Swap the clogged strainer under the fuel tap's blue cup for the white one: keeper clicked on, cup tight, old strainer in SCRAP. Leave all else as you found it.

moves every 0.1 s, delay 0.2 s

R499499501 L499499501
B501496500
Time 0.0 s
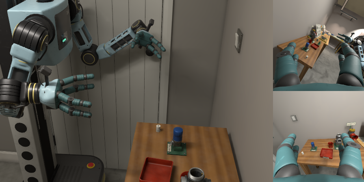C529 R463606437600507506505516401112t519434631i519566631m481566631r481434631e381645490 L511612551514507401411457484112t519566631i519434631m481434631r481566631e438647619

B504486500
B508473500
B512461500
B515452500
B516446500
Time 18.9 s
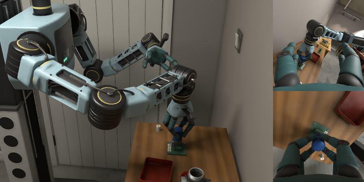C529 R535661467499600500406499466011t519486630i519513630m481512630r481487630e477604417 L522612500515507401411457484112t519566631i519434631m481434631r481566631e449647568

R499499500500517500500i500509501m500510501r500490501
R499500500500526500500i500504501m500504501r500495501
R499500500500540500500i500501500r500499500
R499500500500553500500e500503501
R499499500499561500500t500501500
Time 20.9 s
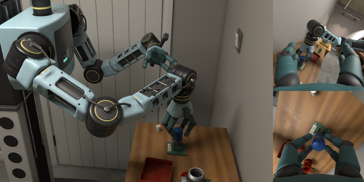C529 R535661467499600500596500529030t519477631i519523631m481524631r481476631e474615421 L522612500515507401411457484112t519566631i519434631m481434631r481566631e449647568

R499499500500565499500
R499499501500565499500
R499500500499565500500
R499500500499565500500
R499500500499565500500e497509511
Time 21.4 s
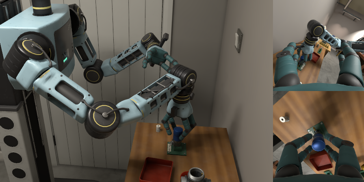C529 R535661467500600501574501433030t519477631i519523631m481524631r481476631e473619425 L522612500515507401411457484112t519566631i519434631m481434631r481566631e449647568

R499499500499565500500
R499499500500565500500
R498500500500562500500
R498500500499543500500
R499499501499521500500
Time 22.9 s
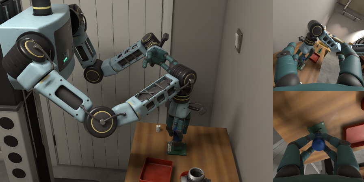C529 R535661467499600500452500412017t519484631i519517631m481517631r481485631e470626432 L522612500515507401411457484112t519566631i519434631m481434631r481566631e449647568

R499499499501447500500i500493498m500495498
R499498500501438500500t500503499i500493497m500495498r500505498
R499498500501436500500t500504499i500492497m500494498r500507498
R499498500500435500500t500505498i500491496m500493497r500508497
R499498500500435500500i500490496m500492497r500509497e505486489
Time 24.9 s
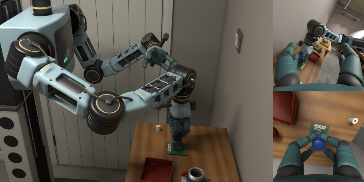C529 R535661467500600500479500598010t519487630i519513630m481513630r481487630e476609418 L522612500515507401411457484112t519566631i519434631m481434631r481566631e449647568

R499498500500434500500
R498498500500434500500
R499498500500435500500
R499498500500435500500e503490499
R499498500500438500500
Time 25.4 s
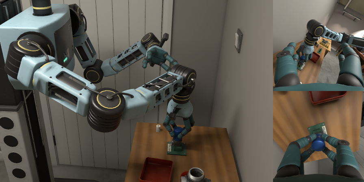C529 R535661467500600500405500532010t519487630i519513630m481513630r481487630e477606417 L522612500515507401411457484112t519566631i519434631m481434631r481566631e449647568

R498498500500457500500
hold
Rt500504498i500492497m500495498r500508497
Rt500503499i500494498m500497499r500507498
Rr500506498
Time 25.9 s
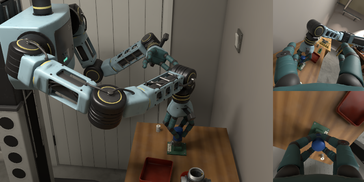C529 R535661467499600500406499465010t519487630i519513630m481512630r481487630e478603417 L522612500515507401411457484112t519566631i519434631m481434631r481566631e449647568

Rt500502499i500496498m500498499r500505498
R499499500500501500500t500501499i500498499m500499499r500502499
R499499500500502500500t500499500i500501500m500501500r500499500
R499499500500506500500t500497500i500503500m500503500r500497500
R499499500500510500500t500495500i500505500m500505500r500495500
R499499500500517500500t499491500i500509500m500509500r500492500
R499499500500526500500t499492501m500508501r500491501
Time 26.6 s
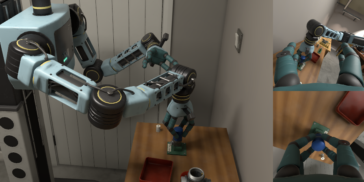C529 R535661467499600500405499468014t519485630i519515631m481514630r481485630e478603417 L522612500515507401411457484112t519566631i519434631m481434631r481566631e449647568

R499500500500540500500t499495501r500495501
R499500500500553500500
R499500500499561500500
R499499500499564500500
R499500500500565500500e500504502
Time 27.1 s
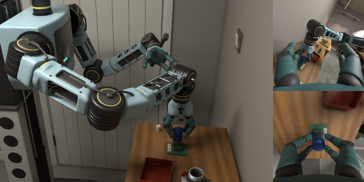C529 R535661467499600500401499517031t518476631i519524631m481523631r481477631e477605417 L522612500515507401411457484112t519566631i519434631m481434631r481566631e449647568

R499499500500565500500
R499499500500565500500
R499499500499565500500i500499500
R498500501500566500500
R499500500500566500500
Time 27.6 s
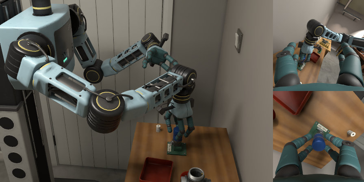C529 R535660467500600500463500593032t518476631i519524631m481523631r481477631e477608418 L522612500515507401411457484112t519566631i519434631m481434631r481566631e449647568

R499500500500565500500
R499499500499565500500
R499499500499565500500
R499499501500565500500
R499500500500565500500e498507505
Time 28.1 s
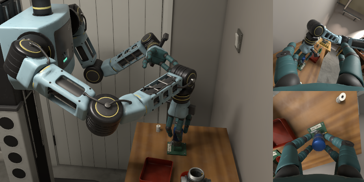C529 R535661467499600500561500579031t518476631i519523631m481523631r481477631e475612420 L522612500515507401411457484112t519566631i519434631m481434631r481566631e449647568

R499500500500565500500
R499500500499565500500
R499499500499565500500
R499499500499565500500
R499499500500565499500
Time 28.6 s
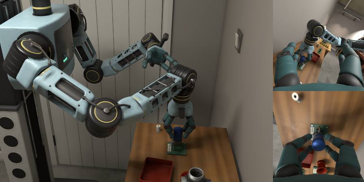C529 R535661467499600500599501489031t518476631i519523631m481523631r481477631e474616422 L522612500515507401411457484112t519566631i519434631m481434631r481566631e449647568

R498500500499565499500
R498500500499565500500e497509509
R499500501499565500500
R499500500500565500500
R499499501500565499500
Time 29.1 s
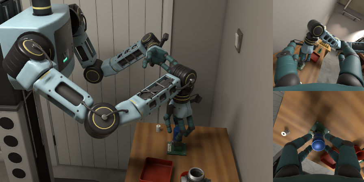C529 R535661467499600500542500409031t518476631i519523631m481523631r481477631e472621426 L522612500515507401411457484112t519566631i519434631m481434631r481566631e449647568

R499499500499561500500
R499499500499542500500
R499500500499521500500
hold
hold
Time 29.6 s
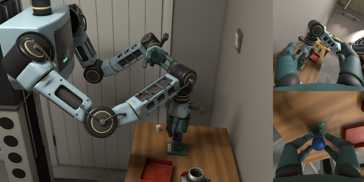C529 R535661467499600500451500413031t518476631i519523631m481523631r481477631e470626432 L522612500515507401411457484112t519566631i519434631m481434631r481566631e449647568

hold
R499499500500498500500t500506500i500495501m500494500r500506500
R499499500500497500500t500502500i500499500m500498500r500502500
R499499500500493500500t500504499i500494499m500493498r500508498e502496496
R499499500500489500500t500505500i500495500m500495500r500505500
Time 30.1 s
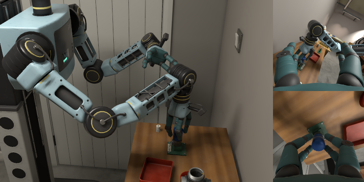C529 R535661467500600500447500415027t518479631i519521631m481521631r481479631e470626432 L522612500515507401411457484112t519566631i519434631m481434631r481566631e449647568

R499499500500483500500t500504500r500505500
R499499500501475500500t500504501i500496501m500497501r500503501
R499499500501461500500t500502500i500498500m500499500r500501500
R499499500501448500500t500503499i500495498m500496498r500505498
R499499500500440500500t500505497i500491496m500491496r500509496
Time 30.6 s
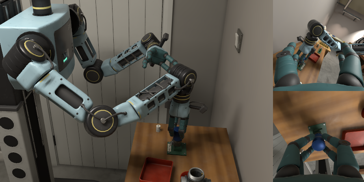C529 R535661467499600500471500404016t518484631i519516631m481516631r481484631e471624430 L522612500515507401411457484112t519566631i519434631m481434631r481566631e449647568

R499499500500437500500t500507497i500488495m500489495r500513495
R499498500501436500500r500511496e505487488
R499498500501436500500m500491497
R499498500501436500500i500489496m500490497r500510496
R499498500501437500500
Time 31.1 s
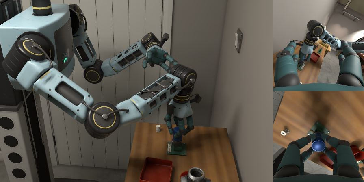C529 R535661467499600500561500421010t519487630i519514630m481513629r481487630e473620426 L522612500515507401411457484112t519566631i519434631m481434631r481566631e449647568

R499498500501437500500r500511496
R498498500500436500500
R498498500500436500500
R498498500500436500500
R499498500501436500500e504488494
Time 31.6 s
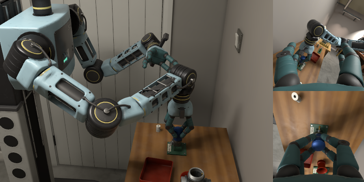C529 R535661467500600500600500509010t519487630i519513630m481512630r481488630e474616422 L522612500515507401411457484112t519566631i519434631m481434631r481566631e449647568

R499498500501436500500
R499498500500437500500
R498498500500437500500
R498498500500436500500
R498498500500436500500
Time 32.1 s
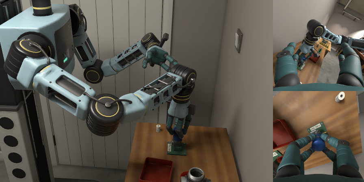C529 R535661467500600500546500589010t519487630i519513630m481512630r481487630e476611419 L522612500515507401411457484112t519566631i519434631m481434631r481566631e449647568

R498498500500436500500
R498497500500436500500
R498496500500436501500
R499496500500437500500e504489499
R499495500500437500500e503489498
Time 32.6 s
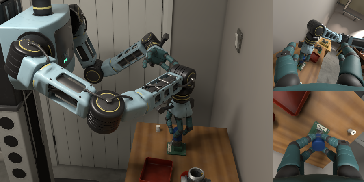C529 R535660467500600500449500586010t519487630i519513630m481512630r481487630e476608418 L522612500515507401411457484112t519566631i519434631m481434631r481566631e449647568

R499495500500440500500e503490499
R499495500500458500500
hold
hold
hold
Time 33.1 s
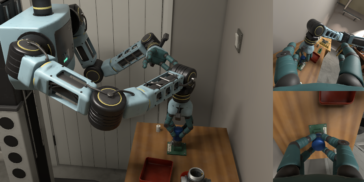C529 R535660467499600500402499519010t519487630i519513630m481512630r481487630e477604417 L522612500515507401411457484112t519566631i519434631m481434631r481566631e449647568

hold
R498499500
hold
hold
hold
R499499500
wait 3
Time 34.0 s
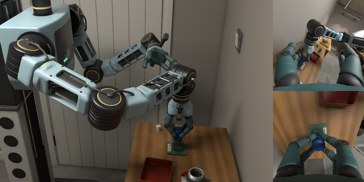C529 R535660467500600500401500517010t519487630i519513630m481512630r481487630e477604417 L522612500515507401411457484112t519566631i519434631m481434631r481566631e449647568

R499497500500501500500t500504499i501493497m501493497r501508497
R499495500500502500500t500501500i500498499m500498499r500502499
R499495500500506500500t500499500i500501500m500501500r500499500
R499496500500510500500t500497500i500503500m500503500r500497500
R498496500500517500500t500494500i500505500m500506500r500494500
R498498500500525500500t500490500i500508500m500509500r500490500
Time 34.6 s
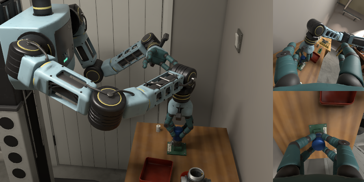C529 R535660467499600500402499522013t519486630i519515631m481514631r481486631e477604417 L522612500515507401411457484112t519566631i519434631m481434631r481566631e449647568

R499500500500538500500t500492500i500508500m500509500r500491500
R499502500499548500500t500496500i500505500m500505500r500495500
R499502500499555500500
R499502500500557500500
R499501500500558500500
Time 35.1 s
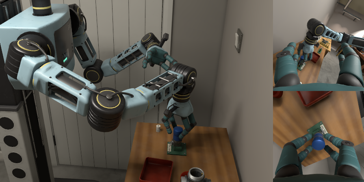C529 R535659467500600500422500562031t519476630i519523631m481523631r481477631e477606417 L522612500515507401411457484112t519566631i519434631m481434631r481566631e449647568

R499501500500558500500
R499500500499558500500e499504503
R499500501499558500500
R499500500500558500500
R499500500500555500500
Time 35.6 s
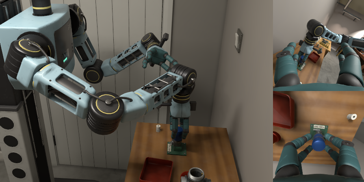C529 R535660467499600500510500599031t519477630i519523631m481523631r481476631e476609419 L522612500515507401411457484112t519566631i519434631m481434631r481566631e449647568

R499499500500538500500
hold
hold
hold
hold
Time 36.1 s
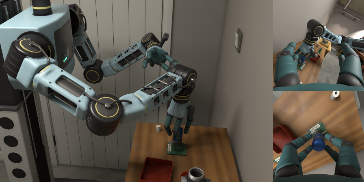C529 R535660467499600500565500576031t519477630i519523631m481523631r481476631e475612420 L522612500515507401411457484112t519566631i519434631m481434631r481566631e449647568

R499499500500499499500t500510500i500490500m500490500r500511500
R499499500500497500500t500501500i500496499m500496499r500504499
R499500500500494500500t500502500i500497500m500497500r500503500
R499499500500489500500t500504500i500496500m500496500r500504500
R499499500500483500500t500503501i500497501m500497501r500503501
R499499500500475500500t500504501i500496501m500496501r500504501
R499499500500463500500i500499500m500499500r500501500
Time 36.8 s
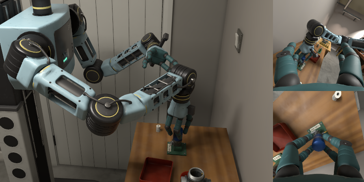C529 R535660467499600500560500580022t519481630i519518631m481518631r481482631e475612420 L522612500515507401411457484112t519566631i519434631m481434631r481566631e449647568

R499499500500452500500t499502499i500496498m500496498r500505498
R498499500500445500500t499505497i500491496m500492496r500509496
R498499500500443500500t500507497i500488495m500489495r500512495
R499499500501442500500
R498498500501442500500t500506498i500489496m500489496r500512495e503490497
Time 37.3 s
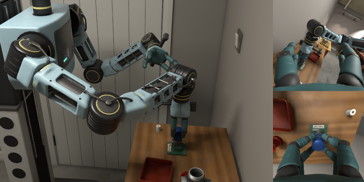C529 R535660467499600500503500600013t519486630i519515630m481514630r481486631e476609419 L522612500515507401411457484112t519566631i519434631m481434631r481566631e449647568

R498498500500442500500
R498498500500442499500r500511496
R499497500500442499500
R499497500500442500500
R499496500500442500500
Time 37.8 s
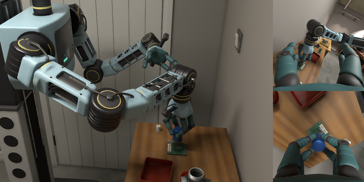C529 R535661467500600500423500564009t519487630i519513630m481512630r481487630e477606417 L522612500515507401411457484112t519566631i519434631m481434631r481566631e449647568

R499496500500442500500
R499495500501442500500
R499495500501445500500
R499495500500462500500
hold
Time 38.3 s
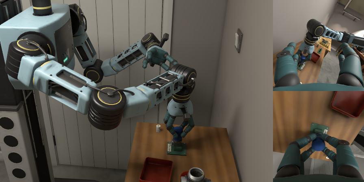C529 R535660467499600500403499478010t519487630i519513630m481512630r481487630e478604417 L522612500515507401411457484112t519566631i519434631m481434631r481566631e449647568

hold
hold
hold
R498499500
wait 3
R499499500
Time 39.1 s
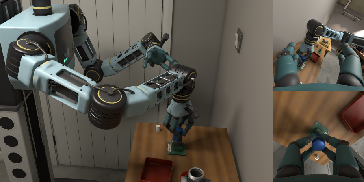C529 R535660467499600500415499447010t519487630i519513630m481512630r481487630e478603417 L522612500515507401411457484112t519566631i519434631m481434631r481566631e449647568

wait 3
R499497500500501500500t500503499i500493497m500493497r500508497
R499495500500502500500t500501500i500498499m500498499r500502499
R499495500500506500500t500499500i500501500m500501500r500499500
R499495500500510499500t500497500i500503500m500503500r500497500
R499496500500517499500t500495500i500505500m500506500r500494500
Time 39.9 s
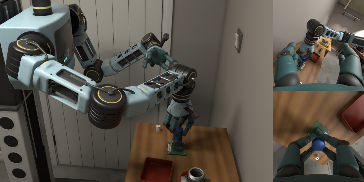C529 R535660467499600500414499449011t519486630i519514630m481513630r481486631e478603417 L522612500515507401411457484112t519566631i519434631m481434631r481566631e449647568

R498498500500525500500t500491500i500509500m500509500r500491500
R499501500500538500500i500508500m500509500r500491500
R499502500500548500500i500505500m500506500r500495500
R499502500500555500500t499498500m500502500
R498501500500557500500t499500500
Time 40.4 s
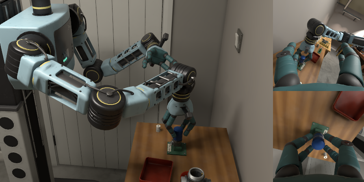C529 R535659467500600500401500486029t519477630i519522631m481522631r481477631e477604417 L522612500515507401411457484112t519566631i519434631m481434631r481566631e449647568

R499501500500558500500t500500501
R499501500500557500500t500500501
R499501500500557500500e500504503
R499500501500558500500
R499500501500558500500
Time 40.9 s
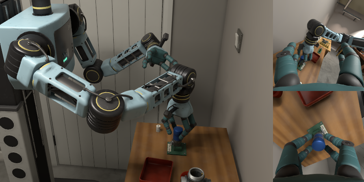C529 R535660467500600500427500568031t519476631i519523631m481523631r481476631e476607418 L522612500515507401411457484112t519566631i519434631m481434631r481566631e449647568

R499499500500558500500
R499499500500557501500
R499499500500557500500
R499500500500558500500
R499500500499555500500
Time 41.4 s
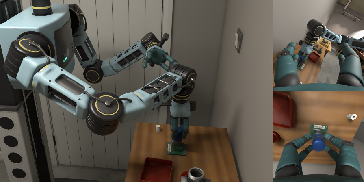C529 R535660467500600500510500600031t519476631i519523631m481523631r481476631e476610419 L522612500515507401411457484112t519566631i519434631m481434631r481566631e449647568

R499499500500537500500
R498499500500518500500
R499499500
hold
hold
